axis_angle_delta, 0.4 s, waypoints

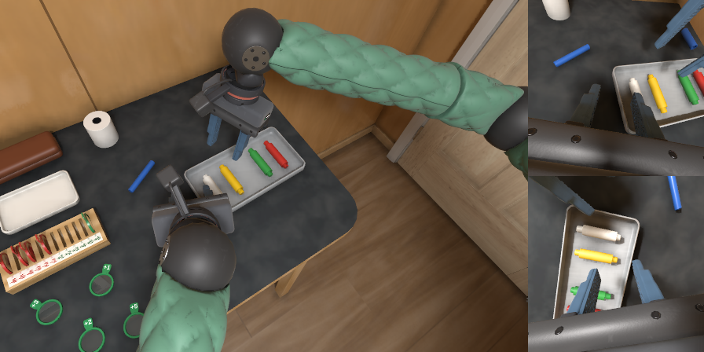R 739 -620 897, 16 21 -96, 95 -31 9, 45. L 772 -515 880, 33 -69 -65, -90 -43 0, 43. Camera 633 -263 1419, 4 -51 -86, -98 -20 8

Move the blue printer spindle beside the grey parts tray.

right position: 9.0 3.7 -0.9; rotation: 0.48 0.51 0.72 5.2
left position: 4.0 5.1 0.0; rotation: -0.01 0.01 -1.00 25.3
